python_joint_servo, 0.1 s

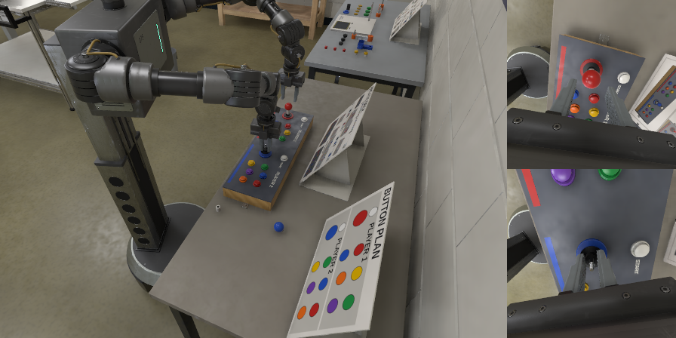R joints 85 -4 -115 78 -64 0 94, 502 -3 86, 0 0 -100, 98 -20 0, 19. L joints 99 24 -127 82 -58 13 -138, 591 260 156, 0 0 -100, 96 -30 0, 46. Torso joints 881. Base. Camera 540 -949 907, -7 71 -70, 100 8 -1
right.servo_j([1.489, -0.063, -2.014, 1.364, -1.121, 0.005, 1.644])
right.gripper.move(0.019)
left.servo_j([1.729, 0.417, -2.219, 1.428, -1.005, 0.222, -2.414])
left.gripper.move(0.046)
torso.move(0.881)
base.move(0.000, 0.000, 0.000)

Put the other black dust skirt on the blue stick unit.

right.servo_j([1.475, -0.068, -2.022, 1.348, -1.113, -0.002, 1.635])
right.gripper.move(0.000)
